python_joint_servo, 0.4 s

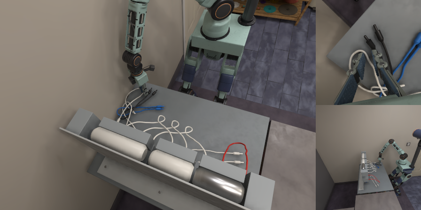R joints 54 46 20 109 -29 30 15, 399 -286 30, 1 0 -100, 48 88 0, 20. Torso joints 357. Base. Camera 858 149 948, -38 -30 -87, -40 90 -14
arm.servo_j([0.941, 0.805, 0.348, 1.899, -0.510, 0.517, 0.258])
arm.gripper.move(0.020)
torso.move(0.357)
base.move(0.000, 0.000, 0.000)

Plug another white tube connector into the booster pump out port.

arm.servo_j([0.993, 0.676, 0.416, 1.914, -0.437, 0.636, 0.197])
